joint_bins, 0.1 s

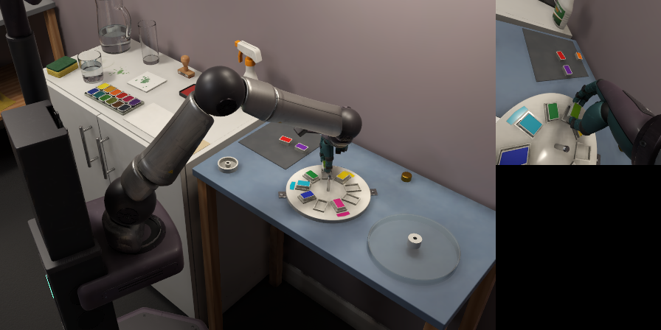R joints 27 37 19 83 30 53 -88, 603 -20 50, 0 0 -100, 52 85 0, 29, tips 15 24 124, 24 68 125, 6 69 125, -10 42 56, -22 41 51. Torso joints 529. Base. Camera -180 -966 1006, 39 68 -62, 87 -50 0

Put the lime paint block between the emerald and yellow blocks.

128 128 128 128 128 128 128 38 128 128 128 128 127 128 128 128 128 128 128 128 128 128 128 128 128 128 128
